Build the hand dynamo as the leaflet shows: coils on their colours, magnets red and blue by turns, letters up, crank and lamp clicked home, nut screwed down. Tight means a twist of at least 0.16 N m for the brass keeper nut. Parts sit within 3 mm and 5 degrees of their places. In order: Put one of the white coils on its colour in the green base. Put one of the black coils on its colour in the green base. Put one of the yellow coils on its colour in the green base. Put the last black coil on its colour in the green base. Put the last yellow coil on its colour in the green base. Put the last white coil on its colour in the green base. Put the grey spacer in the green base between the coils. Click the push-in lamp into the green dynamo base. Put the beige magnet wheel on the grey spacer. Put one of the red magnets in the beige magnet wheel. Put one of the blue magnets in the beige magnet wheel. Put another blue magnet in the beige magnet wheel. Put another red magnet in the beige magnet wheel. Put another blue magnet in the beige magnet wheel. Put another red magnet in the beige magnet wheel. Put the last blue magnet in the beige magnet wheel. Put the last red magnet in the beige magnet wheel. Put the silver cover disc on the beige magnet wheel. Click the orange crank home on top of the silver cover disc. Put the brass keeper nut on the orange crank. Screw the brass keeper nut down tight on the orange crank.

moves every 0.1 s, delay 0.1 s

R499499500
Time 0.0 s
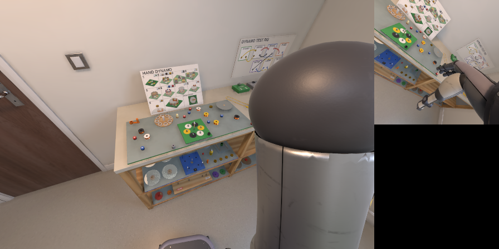C544 R585576329500600500486500599081t513490603i518589604m503590605r489590602e528513273

B504499502
B514497508
B527493516
B541490524
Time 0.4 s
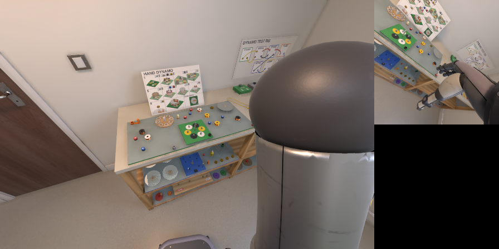C544 R585575329500600501486499599081t513490603i518589604m503590605r489590602e528514273

R499502505 B552488530
B560487535
B563487537
B564487538
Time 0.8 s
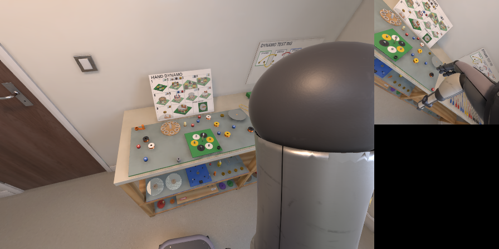C544 R585576329500600500486500599081t513490603i518589604m503590605r489590602e528513270

B560487536
B554488532
B544490526
B532493518
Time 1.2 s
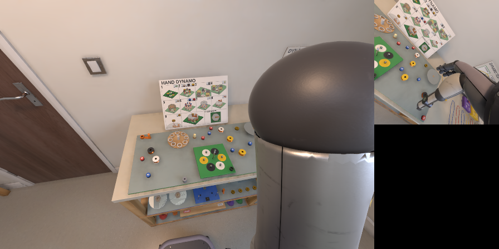C544 R585576329500600500486500599081t513490603i518589604m503590605r489590602e528513269

B517496510
hold
hold
hold
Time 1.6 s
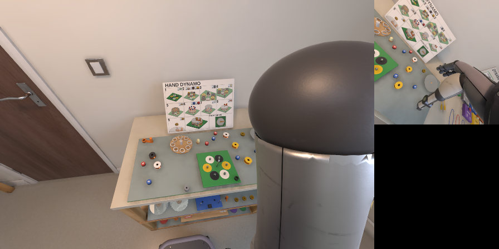C544 R585576328500600500486500599081t513490603i518589604m503590605r489590602e528513272

hold
hold
hold
hold
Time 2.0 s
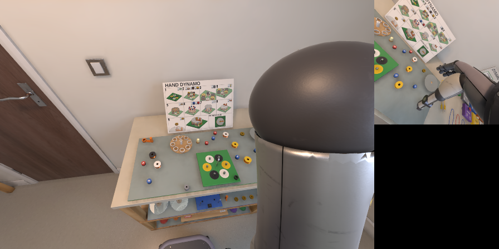C544 R585576329500600500486500599081t513490603i518589604m503590605r489590602e528513273

hold
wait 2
R499502500
R499508499e500509500
R499517499e500518500
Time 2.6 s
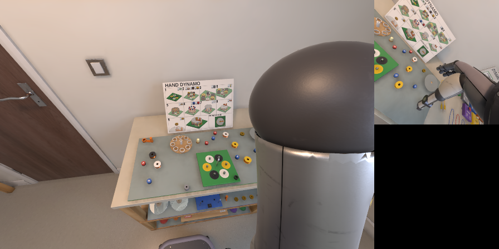C544 R585576329500600500486500599081t513490603i518589604m503590605r489590602e528513273

R499524499e500526500
R499524500e500526499
R499518500e500520500
hold
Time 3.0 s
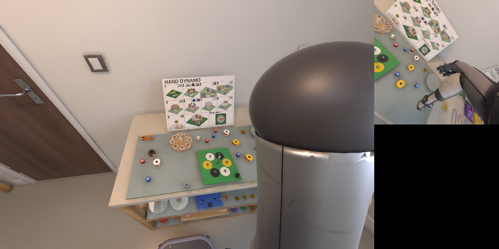C544 R585576329500600500486500599081t513490603i518589604m503590605r489590602e528513273

hold
hold
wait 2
Ri501500500r500493501
Rm501500500r500468497
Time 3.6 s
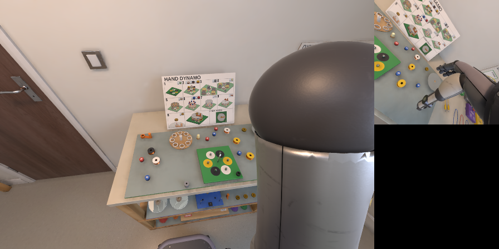C544 R585576329500600500486500599081t513490603i518589604m503590605r489590602e528513273

Ri502500500m502500500r501447475
Rr502455458
Rr501477462
Rr501495479
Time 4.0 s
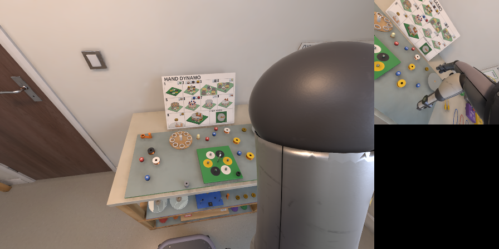C544 R585576329500600500486500599081t513490603i520589604m505590605r491538580e528513273

hold
Rr501500495
R499500501
R499503505501499499500
